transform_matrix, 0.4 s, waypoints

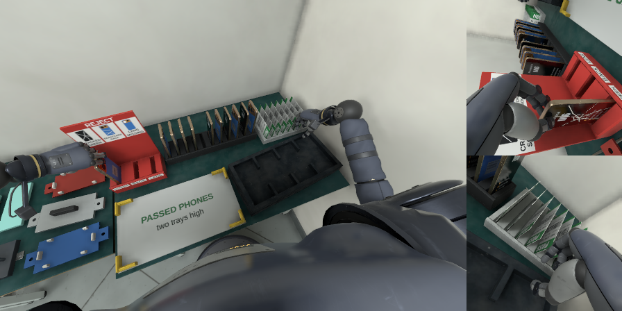R 483 -435 98, 0 0 -100, 99 15 0, 18, tips 15 24 124, 15 70 125, 6 43 75, -10 40 67, -21 39 60. L 518 324 180, 58 -2 -81, -3 100 -4, 5, tips 15 -37 124, 24 -57 125, 7 -57 125, -10 -43 56, -22 -42 51. Base. Camera 116 -20 674, 50 -15 -85, -29 -96 0
right matrix: -0.155 0.988 -0.004 0.483 0.988 0.155 0.002 -0.435 0.003 -0.003 -1.000 0.098; gripper: 0.018; thumb: 0.015 0.024 0.124; index: 0.015 0.070 0.125; middle: 0.006 0.043 0.075; ring: -0.010 0.040 0.067; little: -0.021 0.039 0.060
left matrix: -0.813 -0.025 0.582 0.518 -0.046 0.999 -0.021 0.324 -0.581 -0.044 -0.813 0.180; gripper: 0.005; thumb: 0.015 -0.037 0.124; index: 0.024 -0.057 0.125; middle: 0.007 -0.057 0.125; ring: -0.010 -0.043 0.056; little: -0.022 -0.042 0.051
base: 0.000 0.000 0.000

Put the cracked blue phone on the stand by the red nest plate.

right matrix: -0.155 0.988 -0.004 0.483 0.988 0.155 0.003 -0.435 0.003 -0.003 -1.000 0.098; thumb: 0.015 0.023 0.124; ring: -0.010 0.040 0.066
left matrix: -0.819 -0.025 0.573 0.521 -0.044 0.999 -0.019 0.323 -0.572 -0.041 -0.819 0.166; gripper: 0.000; thumb: 0.015 -0.038 0.124; middle: 0.007 -0.056 0.125; little: -0.022 -0.042 0.050
